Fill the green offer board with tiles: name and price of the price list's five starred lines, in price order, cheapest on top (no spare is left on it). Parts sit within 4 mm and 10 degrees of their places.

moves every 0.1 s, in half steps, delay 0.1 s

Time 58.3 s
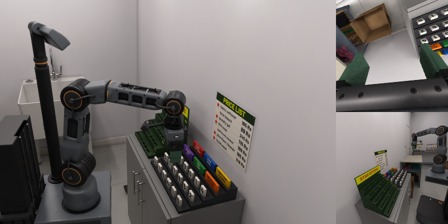C525 R503647468500600500484500599094e419597483

hold
B499500503
B495500512
B490500526
B485499539
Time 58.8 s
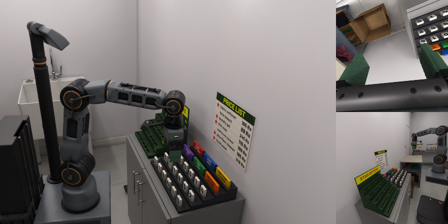C525 R502647472500600500481500598094e417597483

R498500501 B481499549
R500500503 B477499557
B473498564
B471498570
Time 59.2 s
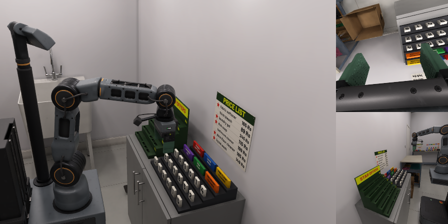C525 R491647491500600500462500592094e407597484

B470498574
B470498574
B469498575
B470498573
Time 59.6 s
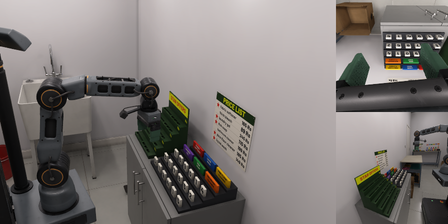C525 R473647508500600500442500581094e393597483

B472498570
B475498563
B477499553
B481499544
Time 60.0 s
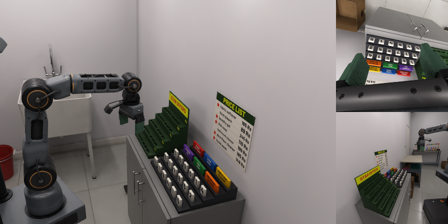C525 R458647518500600500429500571094e382597480

R502500499 B486499534
B491499523
B496500509
R502500499
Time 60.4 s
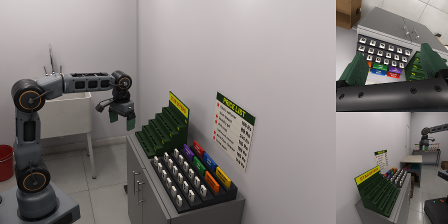C525 R451647521500600500424500565094e378597478

hold
hold
hold
B501500502
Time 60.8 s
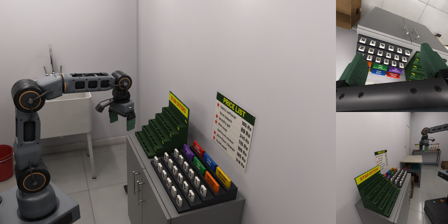C525 R451647521500600500424500565094e378597478

B507500511
B517500525
B527501542
R501502504 B535502555
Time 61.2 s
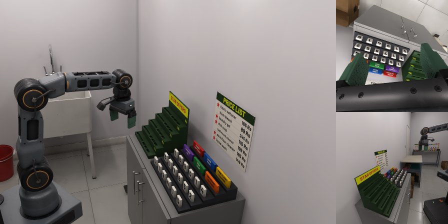C525 R452647532500600500420500560094e381597484

B542503564
R500500503 B546503568
R500500503 B549503572
B549504572
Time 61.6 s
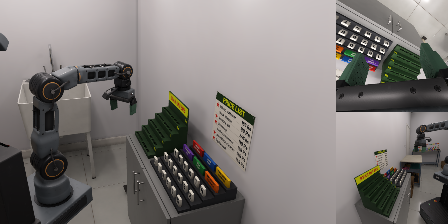C525 R447647565500600500410500543094e387597504

B548503570
B544503563
B538502554
B530502544
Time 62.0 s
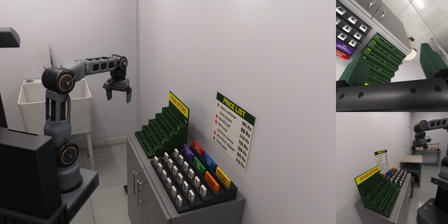C525 R434647599500600500403500522094e390597524

B521501530
B511501515
R503500497 B504501501
B502501491
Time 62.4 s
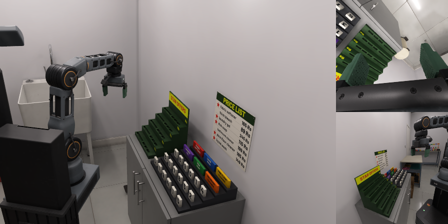C525 R431647605500600500402500518094e390597530

B504501481
B506501471
R502500499 B509500462
B511500454
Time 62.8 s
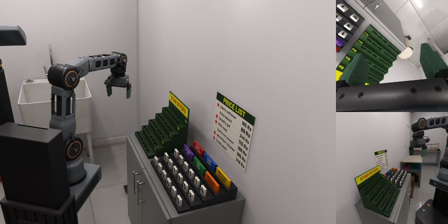C525 R439647603500600500403500526094e392597532

B513500446
R501500502 B515500438
B517500431
B518499425
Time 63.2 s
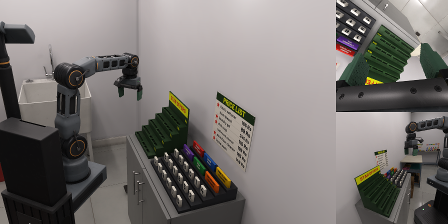C525 R457647598500600500409500542094e398597536

R502500499 B519499420
B520499418
B520499416
B520499414
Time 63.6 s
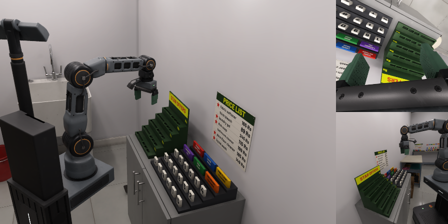C525 R478647586500600500422500562094e406597540

B520499414
B520499416
B520499420
B519499424
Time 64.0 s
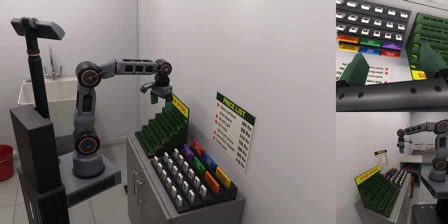C525 R498647567500600500441500581094e416597542

B517499428
R500500500 B515499434
B514499443
B512499451
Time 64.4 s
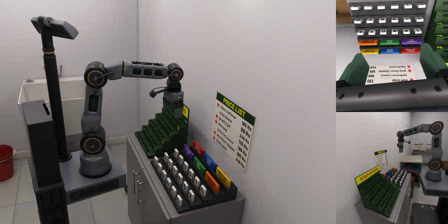C525 R508647553500600500455500590094e423597542

B510499460
R498500501 B508499470
B505500480
B503500490
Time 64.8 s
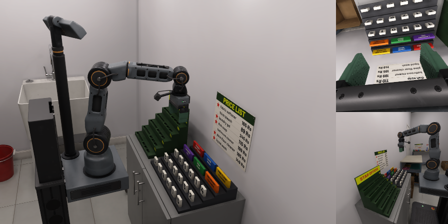C525 R513647544500600500465500593094e427597541

hold
hold
hold
hold
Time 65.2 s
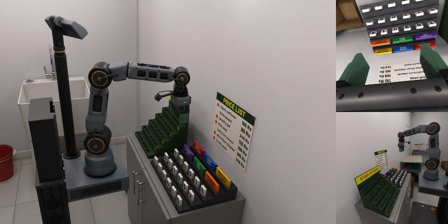C525 R513647543500600500465500594094e427597541

hold
R505510509500492500460 B500500500
R512522519500482500460
R516536531500474500460
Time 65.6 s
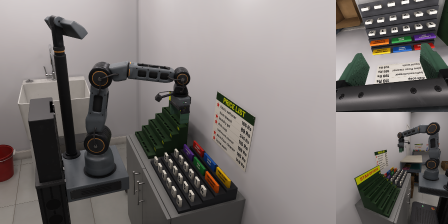C525 R514649546500600500459500591091e429597541

R520544538500468500460
R522548540500464500460
R523548538500464500460
R523548541500462500461
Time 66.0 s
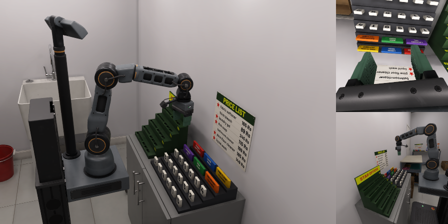C525 R518659554500600500437500578055e435598543

R523548541500462500500
R523548541502464499500
R523546541502464499500
R523548541500464500500
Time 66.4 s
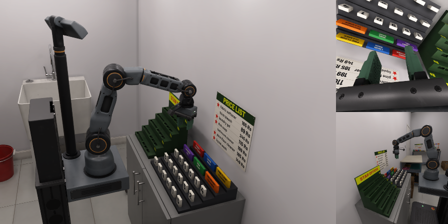C525 R523670563500600500418500557036e442600546

R523548541500464500500
R523548541500464500500
R522548540500464500500
R522548540501464502500
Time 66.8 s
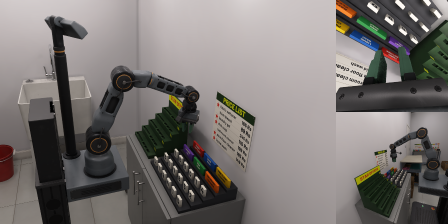C525 R529682574500600499404500529025e450604550

R522548540503464500500
R523548541502462499500
R523548541500462500500
R522550540500464500500
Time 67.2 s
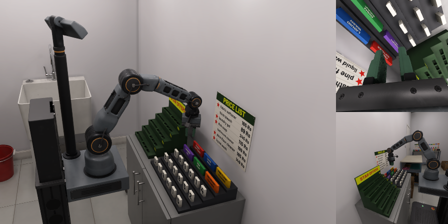C525 R533692582499600500400499504025e459609555

R520552535502464499500
R518554532502464499500
R517558528500466500500
R516564524500472500500
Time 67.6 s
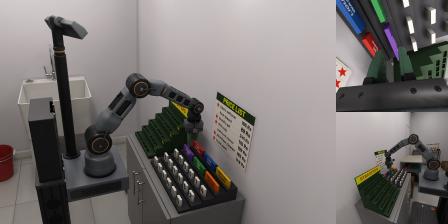C525 R537704589499600500403499477025e466616560

R510568520500478500500
R506560513502488499500
R504544505502496499500
R500524500
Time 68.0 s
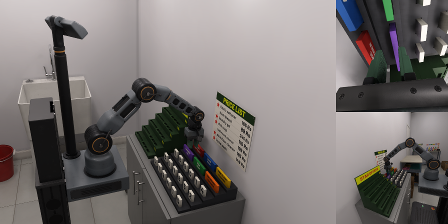C525 R538717592500600500406500466025e472622563

hold
hold
hold
R494518500
R489538499
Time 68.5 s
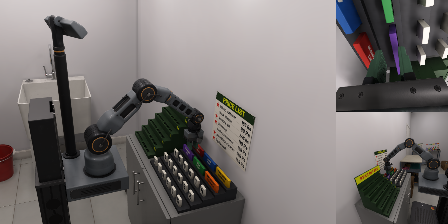C525 R538719592500600500406500466025e472622564

R490544498
R496540498
R500524500
hold
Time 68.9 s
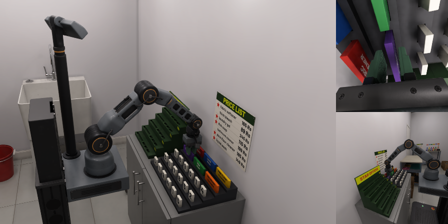C525 R536727592499600500406500466025e474625565

R500500500502500499500
R500500500502500499475
hold
hold
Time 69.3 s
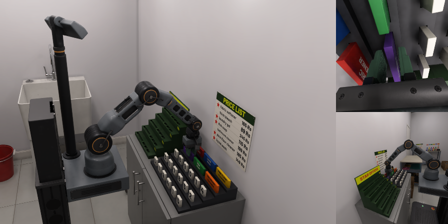C525 R536727592500600501406501466025e474625565

hold
hold
hold
hold
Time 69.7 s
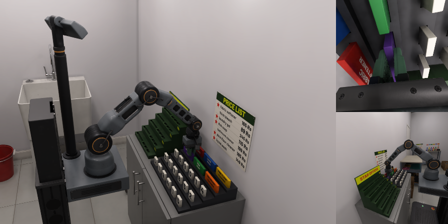C525 R536727592500600501406500466011e474625565

hold
R500482500
R498460501
R496436501
R491422505
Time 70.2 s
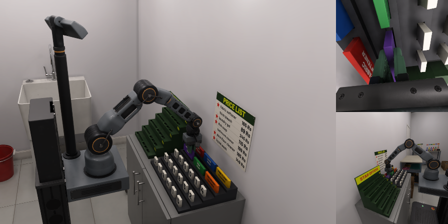C525 R536717592500600501406501466011e471621563

R478412514
R463412525
R444428539
R432452550
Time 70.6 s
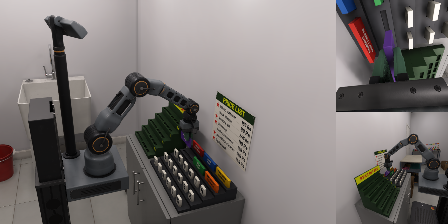C525 R528701597501600501406501466011e460612562

R423482557
R417502560
R418514561
R421520562
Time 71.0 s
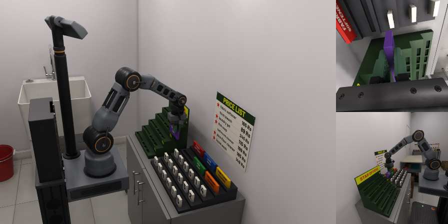C525 R510700610501600501406501466011e451608565

R422522563
R421522564
R423522567
R428524569
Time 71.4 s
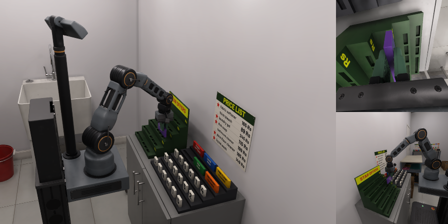C525 R493705624500600501406501466011e446608570

R430524572
R432524574
R433524575
R436526578
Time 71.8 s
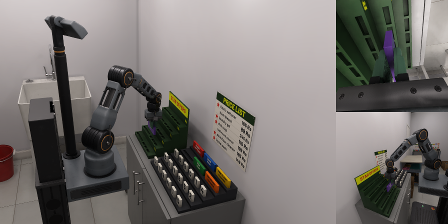C525 R476711642500600501406500466011e442611579

R437534577
R443544572
R452556561
R463564546
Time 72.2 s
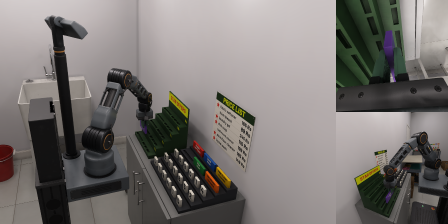C525 R464720655500600500406500466011e439619591

R478560527
R492544512
R500522503
hold
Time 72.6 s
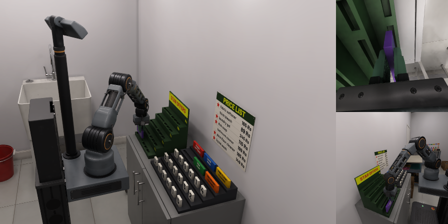C525 R461730659500600501406500466011e439624597

R502500499
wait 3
R500500500
R499504498
R499508498
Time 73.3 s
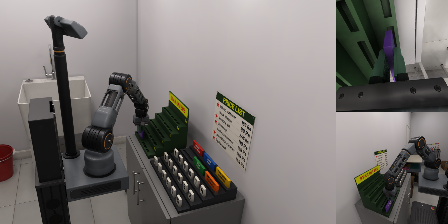C525 R461730659500600501406500466011e439625597

R499508498
R499508498
R497508497
R497508497
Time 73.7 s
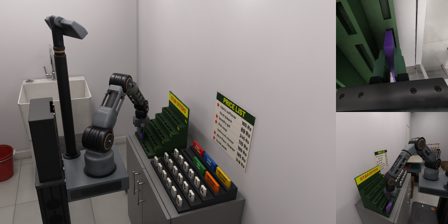C525 R461732658500600501406500466011e439625598

R499510498
R500510500
R501510502
R500510500
